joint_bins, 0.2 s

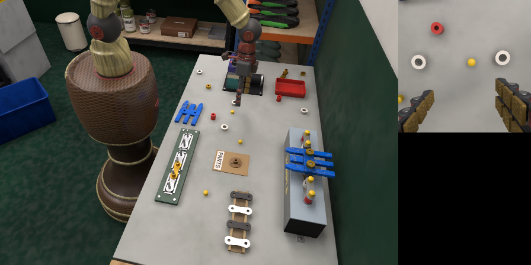R joints 6 16 33 90 0 41 6, 592 -56 919, 0 -1 -100, 19 98 -1, 86. Torso joints 222. Base. Camera 562 -970 1623, -11 69 -72, 99 16 0

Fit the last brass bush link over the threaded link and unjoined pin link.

113 137 124 117 128 134 145 167 128 128 128 128
